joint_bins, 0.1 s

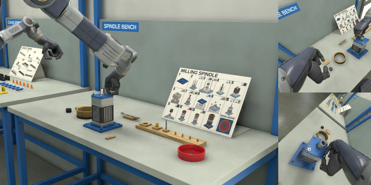R joints 19 51 -72 50 84 -59 -66, 544 -31 1010, -1 0 -100, 13 99 0, 7, tips 17 31 107, 18 63 108, 6 43 74, -10 40 66, -21 39 59. L joints 76 38 -52 89 66 -86 -21, 462 352 1152, -8 -33 -94, -97 25 -1, 8, tips 18 -30 106, 18 -64 108, 6 -44 74, -10 -40 66, -21 -39 59. Torso joints 842. Base. Camera -478 -1222 1382, 70 68 -22, 70 -71 1

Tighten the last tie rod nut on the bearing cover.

137 123 121 145 107 141 168 6 128 128 128 128 128 128 128 128 128 128 128 128 128 128 128 128 128 128 128 128 128 128 23 128 128 128 128 128 128 128 128 128 128 128 128 128 128 128 128 128 128 128
